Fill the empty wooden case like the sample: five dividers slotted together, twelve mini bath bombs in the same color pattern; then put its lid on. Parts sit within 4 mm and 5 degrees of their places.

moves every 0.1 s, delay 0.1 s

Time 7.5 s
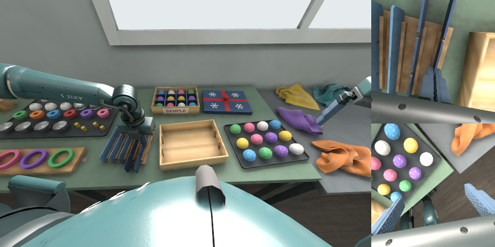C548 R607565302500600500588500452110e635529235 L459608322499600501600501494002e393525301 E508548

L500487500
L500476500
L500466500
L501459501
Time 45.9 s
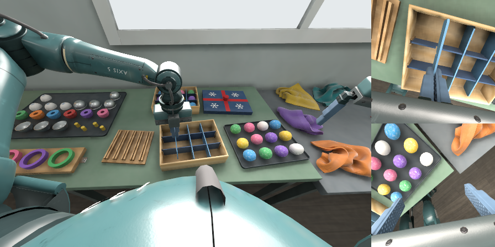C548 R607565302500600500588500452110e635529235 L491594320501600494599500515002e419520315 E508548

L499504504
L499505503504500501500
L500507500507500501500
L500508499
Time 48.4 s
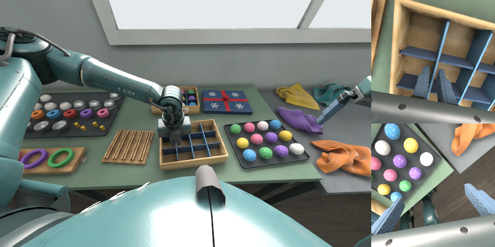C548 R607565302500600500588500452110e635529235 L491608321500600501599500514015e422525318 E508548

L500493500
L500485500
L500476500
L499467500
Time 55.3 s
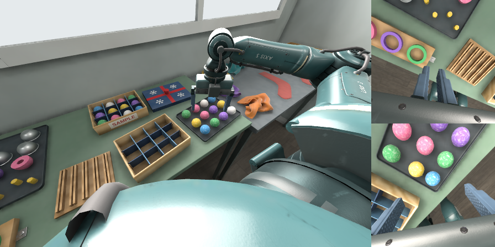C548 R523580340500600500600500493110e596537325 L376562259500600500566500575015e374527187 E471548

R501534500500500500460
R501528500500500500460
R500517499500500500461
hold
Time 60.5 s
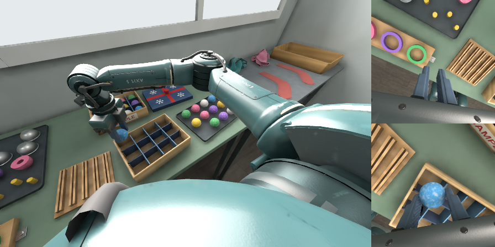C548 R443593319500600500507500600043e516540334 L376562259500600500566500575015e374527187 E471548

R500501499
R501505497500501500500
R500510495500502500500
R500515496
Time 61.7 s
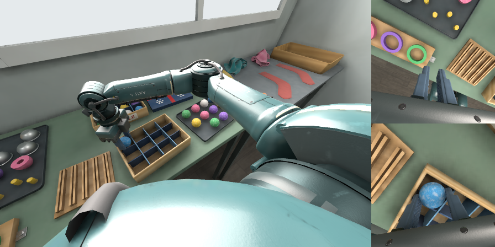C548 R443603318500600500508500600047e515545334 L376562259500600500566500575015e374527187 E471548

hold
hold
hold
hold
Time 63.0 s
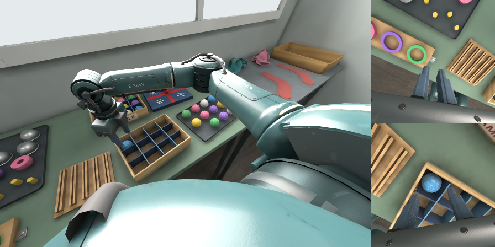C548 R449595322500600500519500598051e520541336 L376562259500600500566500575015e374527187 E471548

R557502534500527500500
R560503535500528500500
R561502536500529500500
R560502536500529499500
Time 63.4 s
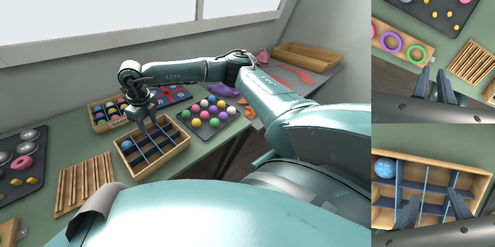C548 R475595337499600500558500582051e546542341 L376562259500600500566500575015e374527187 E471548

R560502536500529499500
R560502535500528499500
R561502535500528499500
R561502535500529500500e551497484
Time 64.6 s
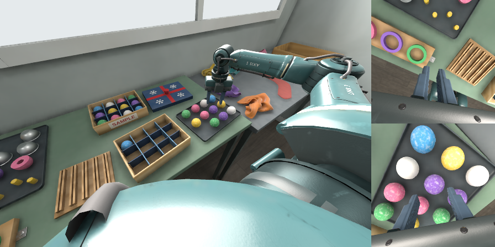C548 R537597373500600499600500492051e594541326 L376562259500600500566500575015e374527187 E471548

hold
R499500500501500500500
R500500500
R500500500500500500500
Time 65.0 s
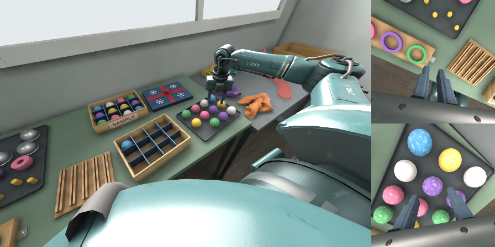C548 R537597373500600500600500492051e595541326 L376562259500600500566500575015e374527187 E471548

R500503500
R499518502
R499533504
R500531503
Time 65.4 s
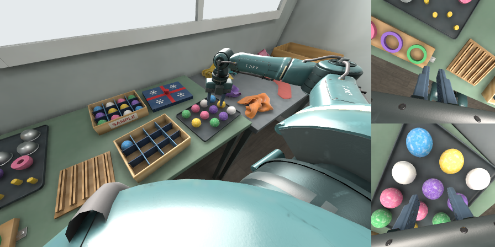C548 R537604374500600500600500492051e594543326 L376562259500600500566500575015e374527187 E471548

R501520501
R500508500
hold
hold
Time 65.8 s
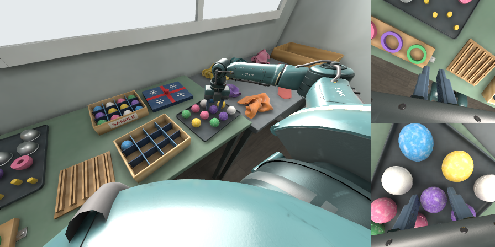C548 R537610374500600500600500492051e593544327 L376562259500600500566500575015e374527187 E471548

R500500500500500500490
hold
hold
hold
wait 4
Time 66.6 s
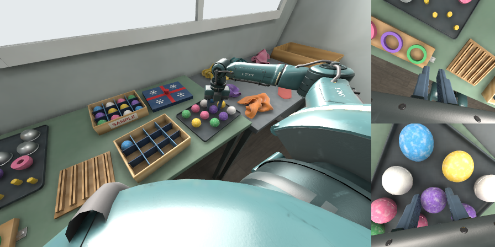C548 R537610374500600500600500492043e593544327 L376562259500600500566500575015e374527187 E471548

hold
R500500500500500500497
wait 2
R500496500
R500490500
R500481500
R498473499
R491466493
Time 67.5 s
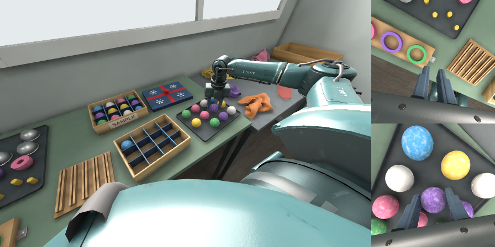C548 R537603374500600500600500492043e594542326 L376562259500600500566500575015e374527187 E471548

R481464486
R466477475
R453491466e483495512
R448499460
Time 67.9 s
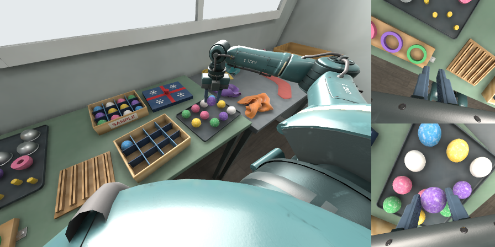C548 R523593364500600500600500492043e589540329 L376562259500600500566500575015e374527187 E471548

R448500460
R448500460
R447500460
R447500460
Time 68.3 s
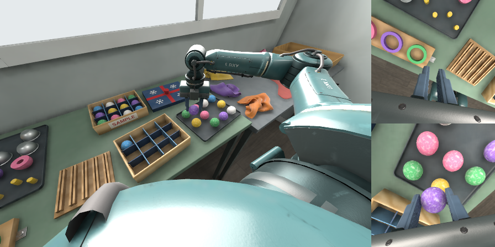C548 R504592349501600500600499492043e575540336 L376562259500600500566500575015e374527187 E471548

R448500459500500501500
R448500459e448500510
R448500459e446498507
R448500460
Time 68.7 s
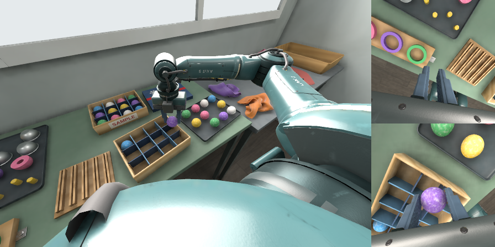C548 R482593332500600500600500492043e553541341 L376563259500600500566500575015e374527187 E471548

R449500461
R449499460
R453499463
R463500470
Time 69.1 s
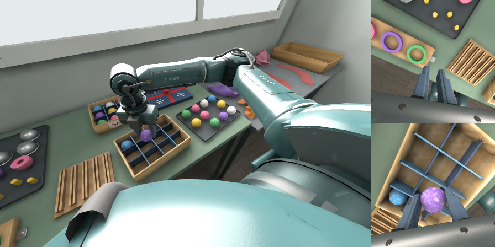C548 R460593315500600500600500492043e528541339 L376562259500600500566500575015e374527187 E471548

R475500480
R488500491
hold
hold
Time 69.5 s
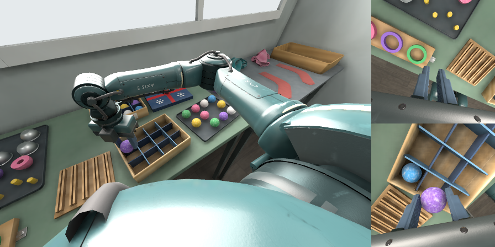C548 R451593308500600500600500492043e520541336 L376562259500600500566500575015e374527187 E471548

R500500500
R500502500
R500514500
R501525501501500500500
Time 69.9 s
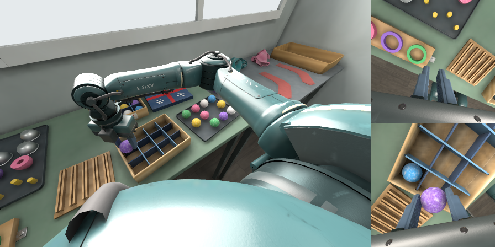C548 R451593308500600499600500492043e520542336 L376562259500600500566500575015e374527187 E471548

R501525501
R500518500
R500509500
hold
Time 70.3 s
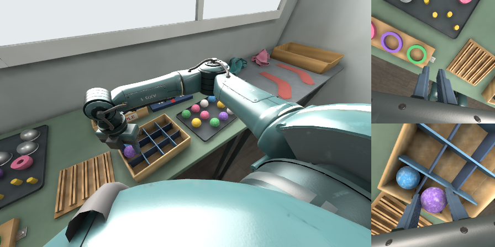C548 R451603308500600500600500492043e520546336 L376562259500600500566500575015e374527187 E471548

hold
R500501500500500500503
hold
hold
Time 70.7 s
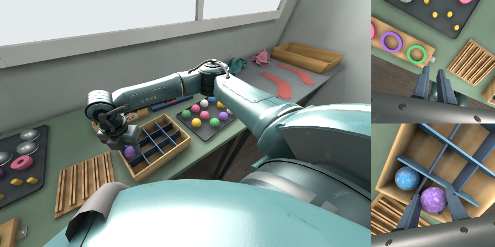C548 R451603308500600500600500492046e521546336 L376562259500600500566500575015e374527187 E471548

hold
hold
hold
hold
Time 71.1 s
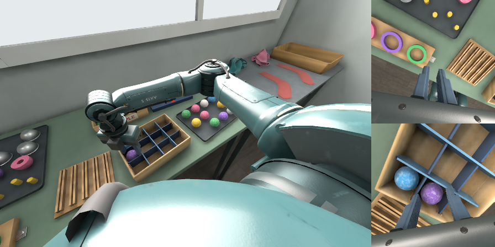C548 R451603308500600500600500492046e521546336 L376562259500600500566500575015e374527187 E471548

hold
hold
hold
hold
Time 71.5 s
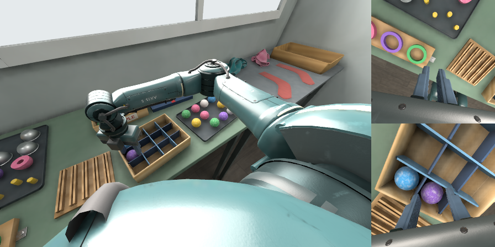C548 R451603308500600500600500492046e521546336 L376562259500600500566500575015e374527187 E471548

R499495500
R499488500
R500480500
R503478503500500500505
R516486520
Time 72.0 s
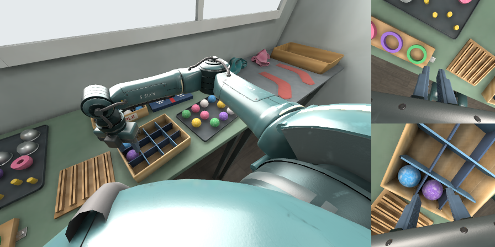C548 R451597308500600500600500492047e521542336 L376562259500600500566500575015e374527187 E471548

R532497537
R543502548499500499500
R545503550
R544503550
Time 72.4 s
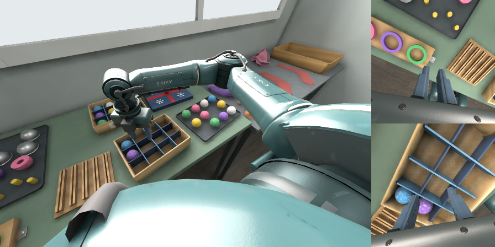C548 R465595323500600500600500492051e540542341 L376562259500600500566500575015e374527187 E471548

R545503551
R544503550
R544503550
R543503549
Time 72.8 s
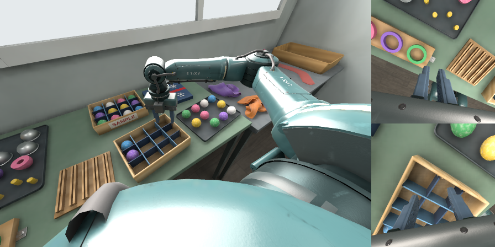C548 R486597348500600500600500492051e560542340 L376562259500600500566500575015e374527187 E471548

R541503547
R532502537
R522501525
R511500513
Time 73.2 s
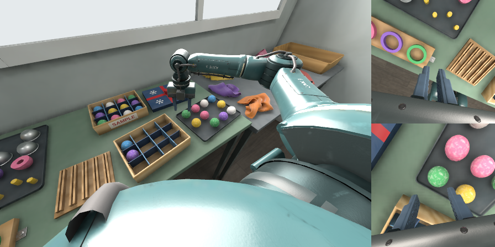C548 R499597363500600500600500492051e570542338 L376562259500600500566500575015e374527187 E471548

hold
R500500500500500500500
hold
R500503500e500498500
R500518501e499504500
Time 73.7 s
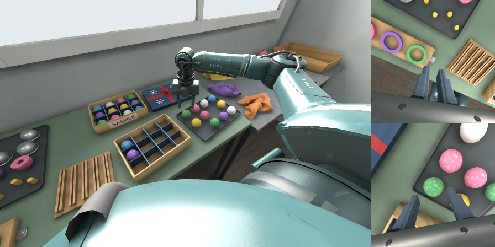C548 R501598365500600500600500492051e571542338 L376562259500600500566500575015e374527187 E471548

R501532502e498510500
R501531502
R500518501
R500509500
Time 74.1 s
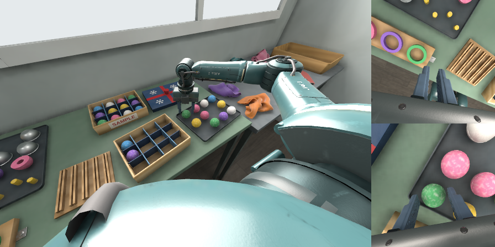C548 R501609366500600500600500492051e570546338 L376562259500600500566500575015e374527187 E471548

hold
hold
R500500500500500500490
hold
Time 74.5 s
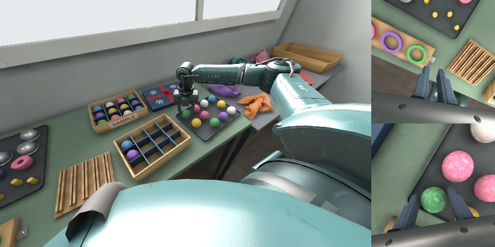C548 R501610366500600500600500492051e570546338 L376562259500600500566500575015e374527187 E471548

hold
hold
hold
R500499500500500500497
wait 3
R500496500
R500491500
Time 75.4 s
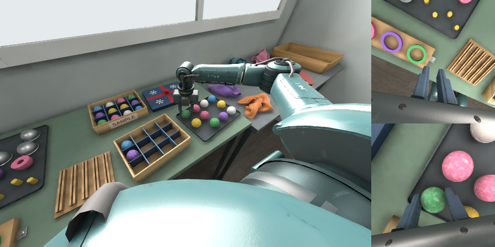C548 R501609366500600500600500492043e570546338 L376562259500600500566500575015e374527187 E471548

R500482500
R499473498
R494466490
R487465479
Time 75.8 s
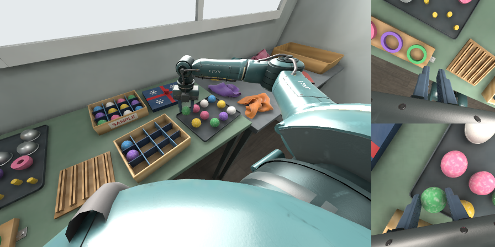C548 R500598364500600500600500492043e570542338 L376562259500600500566500575015e374527187 E471548

R478478464
R470492452
R467499444
R467500444e471497506
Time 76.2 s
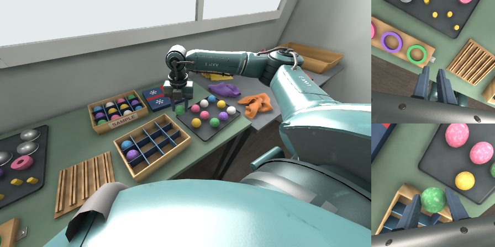C548 R489593345500600500600500492043e564541340 L376562259500600500566500575015e374527187 E471548

R467500443e466497505
R467499445
R467499444
R467500444
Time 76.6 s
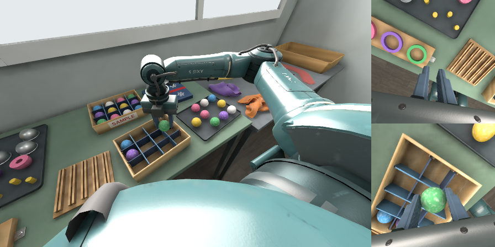C548 R477592324500600500600500492043e547539341 L376561259500600500566500575015e374527187 E471548

R468500445500500501500
R470500448
R477500460
R484500473
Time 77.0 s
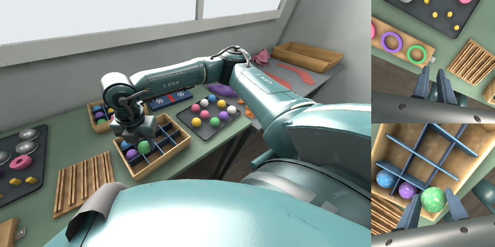C548 R464592301500600500600500492043e527539339 L376561259500600500566500575015e374527187 E471548

R492500486
hold
R500500500
hold
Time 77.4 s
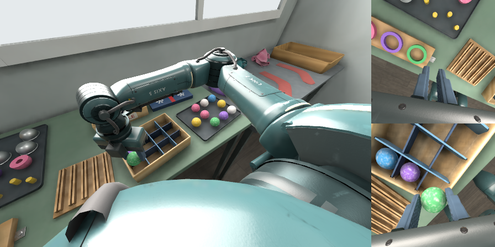C548 R461592296500600500600500492043e524539337 L376561259500600500566500575015e374527187 E471548

R500502500
R500514501
R501526501
R501526501
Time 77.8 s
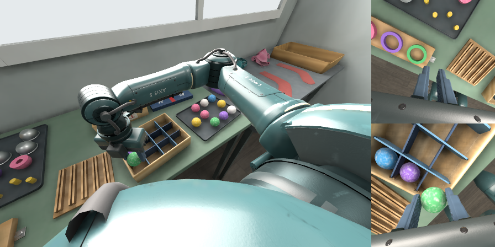C548 R461596296500600500600500492043e524543337 L376561259500600500566500575015e374527187 E471548

R500518500
R500508500
hold
R500501500
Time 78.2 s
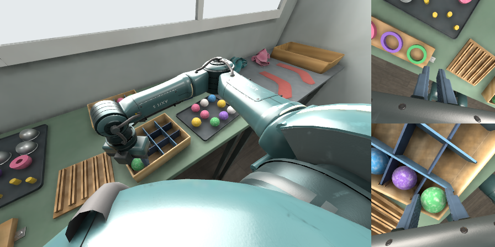C548 R461602296500600500600500492043e524545337 L376561259500600500566500575015e374527187 E471548

hold
R500501500500500499504
hold
R499501500500500500500
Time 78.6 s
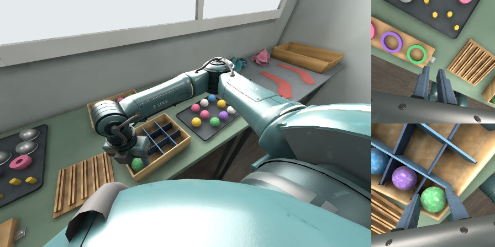C548 R461602297500600500600500492047e524545337 L376561259500600500566500575015e374527187 E471548

hold
hold
hold
hold
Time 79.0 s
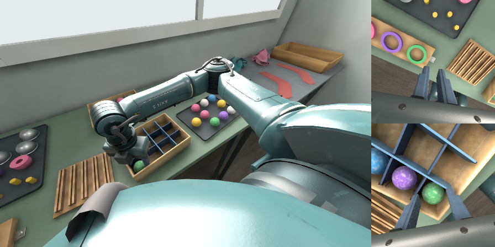C548 R461602297500600500600500492047e524545337 L376561259500600500566500575015e374527187 E471548

hold
R500495500
R500488500
R500480500
R502478503500500500504
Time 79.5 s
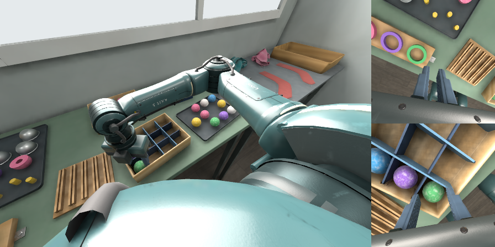C548 R461599296500600500600500492047e524543337 L376561259500600500566500575015e374527187 E471548

R514486519
R527496537
R535501548
R537502551
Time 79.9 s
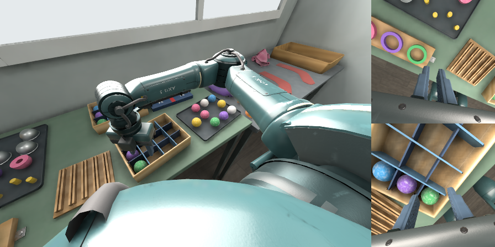C548 R469594307500600500600500492051e539541341 L376561259500600500566500575015e374527187 E471548

R537502551
R537502550
R537502551500500499500
R537502551
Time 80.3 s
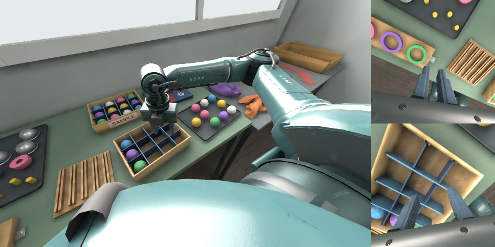C548 R485595329499600500600501492051e561541340 L376561259500600500566500575015e374527187 E471548

R537502550
R538502550
R538502550
R538502551e522497492
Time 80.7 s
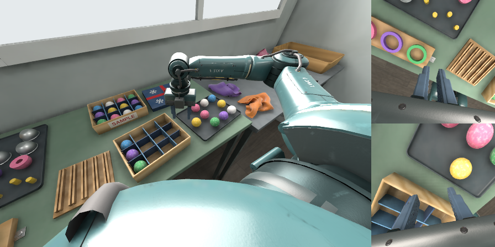C548 R501595350500600500600500492051e575541336 L376561259500600500566500575015e374527187 E471548

R537502550e515497494
R537501551500500500500e512498495
R536502548e507499497
R534502545
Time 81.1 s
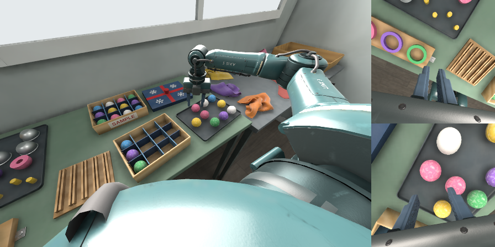C548 R516596372500600499600500492051e581540334 L376561259500600500566500575015e374527187 E471548

R526501536
R517500524
R508500512
hold
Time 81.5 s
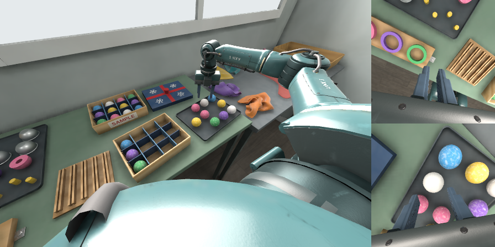C548 R526596386500600500600500492051e581540334 L376561259500600500566500575015e374527187 E471548

hold
hold
hold
R498517498
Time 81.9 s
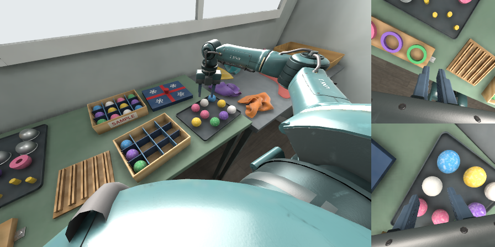C548 R526596386500600500600500492051e581540334 L376561259500600500566500575015e374527187 E471548

R498532497
R499531497
R500519499
R500508500
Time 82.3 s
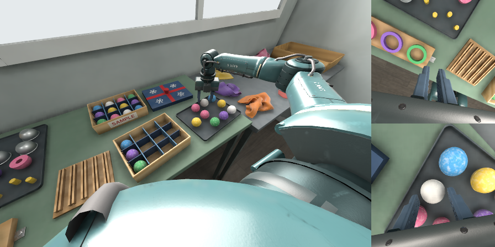C548 R526607385500600500600500492051e580544334 L376561259500600500566500575015e374527187 E471548

R500503500
hold
R500500500500500500490
hold
